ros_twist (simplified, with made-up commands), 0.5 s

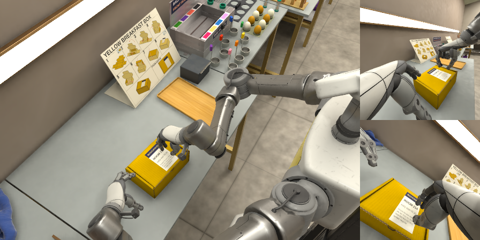R 556 98 930, 10 0 -100, 99 -9 10, 25, tips 15 30 134, 26 72 135, 6 71 135, -11 43 71. L 548 307 944, -16 -56 -82, -81 55 -21, 99, tips 9 7 134, 25 -109 136, 7 -109 135, -11 -43 71. Base. Camera 152 645 1969, 33 -52 -78, -84 -54 0

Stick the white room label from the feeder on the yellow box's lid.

right_twist: {linear: {x: -0.013, y: -0.204, z: 0.056}, angular: {x: -0.06, y: -0.53, z: 0.01}}
right_gripper: {position: 0.039}
right_thumb: {thumb_x: 0.000, thumb_y: -0.007, thumb_z: 0.000}
right_index: {index_x: 0.000, index_y: 0.007, index_z: 0.000}
right_middle: {middle_x: 0.000, middle_y: 0.007, middle_z: 0.000}
right_ring: {ring_x: 0.000, ring_y: 0.000, ring_z: 0.000}
left_twist: {linear: {x: 0.000, y: 0.000, z: 0.000}, angular: {x: 0.00, y: 0.00, z: 0.00}}
left_gripper: {position: 0.099}
left_thumb: {thumb_x: 0.000, thumb_y: 0.000, thumb_z: 0.000}
left_index: {index_x: 0.000, index_y: 0.000, index_z: 0.000}
left_middle: {middle_x: 0.000, middle_y: 0.000, middle_z: 0.000}
left_ring: {ring_x: 0.000, ring_y: 0.000, ring_z: 0.000}
cmd_vel: {linear: {x: 0.000, y: 0.000}, angular: {z: 0.000}}
